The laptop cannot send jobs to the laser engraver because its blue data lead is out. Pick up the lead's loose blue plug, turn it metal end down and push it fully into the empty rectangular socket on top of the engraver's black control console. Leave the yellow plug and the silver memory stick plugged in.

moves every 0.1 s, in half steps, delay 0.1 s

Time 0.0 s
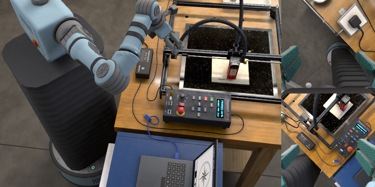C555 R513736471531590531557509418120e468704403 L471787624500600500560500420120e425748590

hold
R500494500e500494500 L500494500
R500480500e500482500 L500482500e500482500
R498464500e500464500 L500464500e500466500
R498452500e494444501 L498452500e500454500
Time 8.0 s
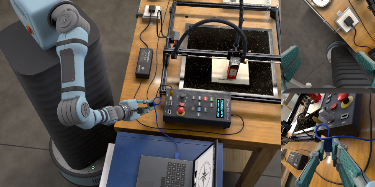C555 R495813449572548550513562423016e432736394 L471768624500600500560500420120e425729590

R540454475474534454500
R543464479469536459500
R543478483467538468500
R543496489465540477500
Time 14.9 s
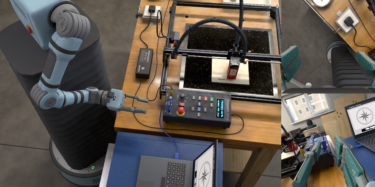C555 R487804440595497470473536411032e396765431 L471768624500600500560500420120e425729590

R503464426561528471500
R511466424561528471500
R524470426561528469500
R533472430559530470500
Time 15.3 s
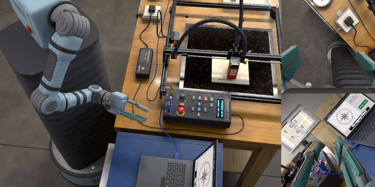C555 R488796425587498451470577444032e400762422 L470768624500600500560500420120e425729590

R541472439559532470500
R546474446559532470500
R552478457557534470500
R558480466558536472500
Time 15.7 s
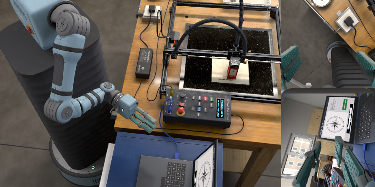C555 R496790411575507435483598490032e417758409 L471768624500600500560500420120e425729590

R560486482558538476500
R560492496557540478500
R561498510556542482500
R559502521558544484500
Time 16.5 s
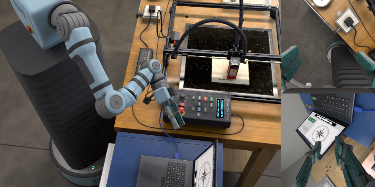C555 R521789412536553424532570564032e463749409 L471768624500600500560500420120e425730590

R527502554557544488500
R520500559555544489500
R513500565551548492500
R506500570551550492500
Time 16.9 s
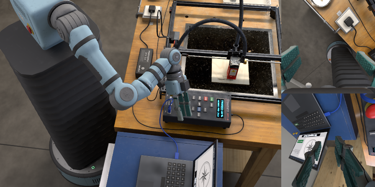C555 R527789423518579442561537570032e474745414 L471768624500600500560500420120e425729590

R499502574549552492500
R491504573545554493500
R483508575542560494500
R478514572540562496500
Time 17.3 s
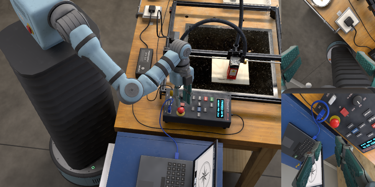C555 R527789439505595470587511548032e478744418 L471768624500600500560500420120e425729590

R476524560536562497500
R473530546530564496500
R478526523522552498500
R485520505514538499500
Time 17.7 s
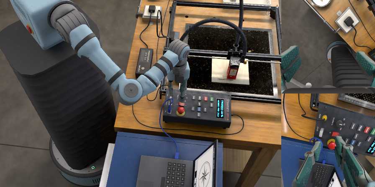C555 R522794452500600493600501503032e477743416 L471768624500600500560500420120e425729590

R492512500508520500500
hold
hold
R500500500500500500500
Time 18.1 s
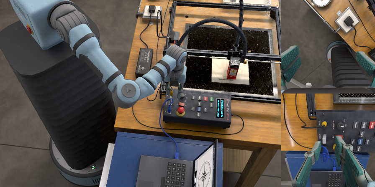C555 R520796453499600500599501486032e476739412 L471768624500600500560500420120e425729590

hold
R497504496
R488522482500500498500
R479538470500500498497
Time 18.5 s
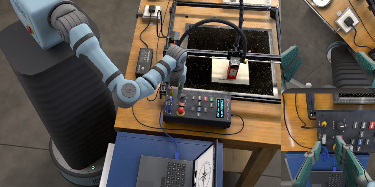C555 R520797453499600500599501486032e476739412 L471768624500600500560500420120e425729590

R479540466
R485536466500500500495
R490532473
R496530478500500500497
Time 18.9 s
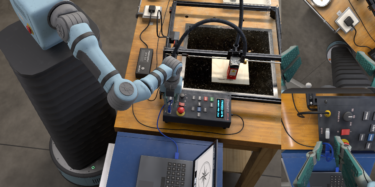C555 R516805446500600500599500485025e473732406 L471768624500600500560500420120e425729590

R497526484
R498522488
R497514495
hold
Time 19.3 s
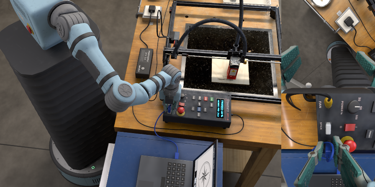C555 R515811442500600500599500485022e471734406 L471768624500600500560500420120e425729590

hold
R502500498500500500478
hold
R500500500
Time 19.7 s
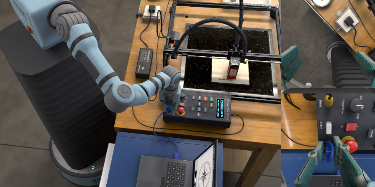C555 R515812442500600500599500485021e471734406 L471768624500600500560500420120e425729590

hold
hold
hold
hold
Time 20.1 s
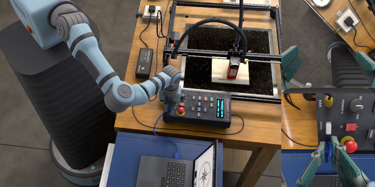C555 R515812442500600500599500485011e471734406 L471768624500600500560500420120e425729590

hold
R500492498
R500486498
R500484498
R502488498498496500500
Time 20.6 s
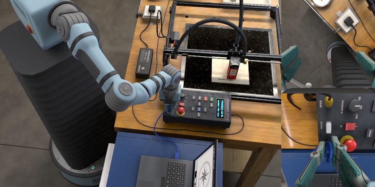C555 R515810442500600500599500485014e472732405 L471768624500600500560500420120e425729590

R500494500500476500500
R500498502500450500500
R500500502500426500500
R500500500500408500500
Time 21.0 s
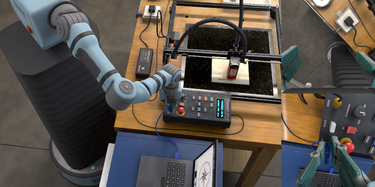C555 R515809442500600500599500512014e473729405 L471768624500600500560500420120e425729590

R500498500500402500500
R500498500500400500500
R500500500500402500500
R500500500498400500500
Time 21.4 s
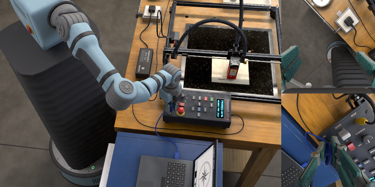C555 R515809442500600500565500576012e473730405 L471768624500600500560500420120e425729590

R500500500498402500500
R500500500500400502500
R500500498503402504500
R500500498505402505500
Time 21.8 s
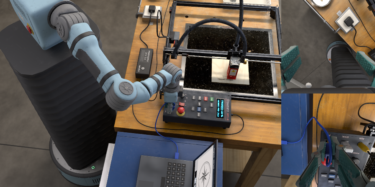C555 R515809442499600500495500600011e472731405 L471768624500600500560500420120e425729590

R500500498507404507500
R500500498507402507500
R502500498509400504500
R500502498511404502500
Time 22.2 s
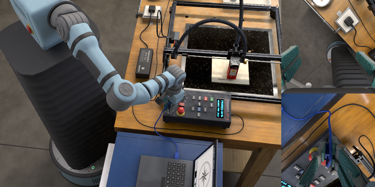C555 R515809441493600503429493570011e473733406 L471768624500600500560500420120e425729590

R500502498511414502500
R500500498509432502500
R500500498506460501500
hold
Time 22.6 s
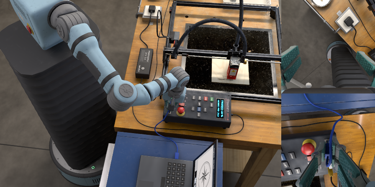C555 R515809441488599506403488519011e473735407 L471768624500600500560500420120e425729590

R500502498
R500506498
R500508498
R500512500
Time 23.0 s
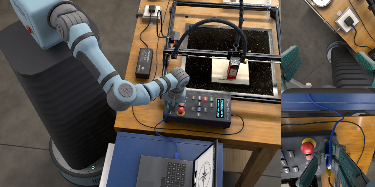C555 R515809441489599506402488516011e473735407 L470768624500600500560500420120e425729590

R502514502
R505514505
R508516509
R511516512502500498500
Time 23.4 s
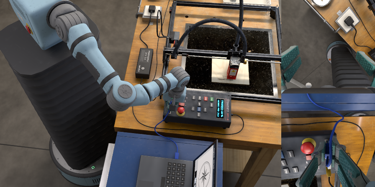C555 R515809441488599505402487516011e473737408 L470768624500600500560500420120e425729590

R508520509507500493500
R505522503512500487500
R502522500513500483500
R501524496509500484500
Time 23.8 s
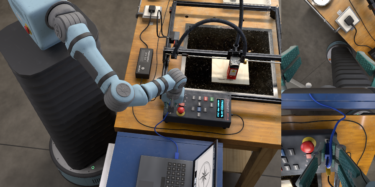C555 R515809441495599510401493515011e472734406 L469768623501600500560500420120e425729590

R501524494504500489500
R501524494501500496500
R514508499500500502500
R514510497
